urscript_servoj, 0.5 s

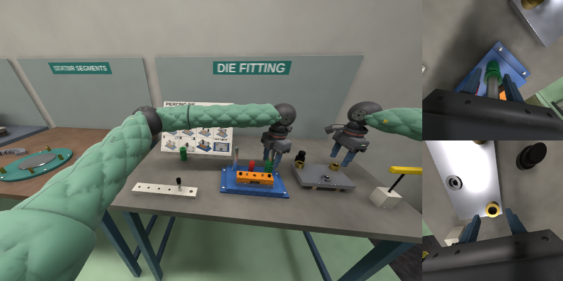R joints 111 67 -108 105 -82 89 120, 736 -464 95, 0 0 -100, 99 11 0, 55. L joints 94 14 -87 100 94 -93 -151, 678 -165 93, 0 0 -100, -84 -54 0, 48. Torso joints 536. Base. Camera 153 9 471, 86 14 -49, 16 -99 -1
servoj([1.9418, 1.1692, -1.8898, 1.8290, -1.4342, 1.5494, 2.0962]) # right
rq_move(127) # right
servoj([1.6468, 0.2387, -1.5195, 1.7507, 1.6441, -1.6244, -2.6279]) # left
rq_move(144) # left
set_torso([0.536])
set_base([0.000, 0.000, 0.0000])

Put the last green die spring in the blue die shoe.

servoj([1.9400, 1.1699, -1.8908, 1.8301, -1.4358, 1.5468, 2.0967]) # right
servoj([1.6663, 0.2381, -1.4998, 1.7472, 1.6668, -1.6447, -2.6279]) # left
set_torso([0.538])
set_base([0.000, 0.000, 0.0003])
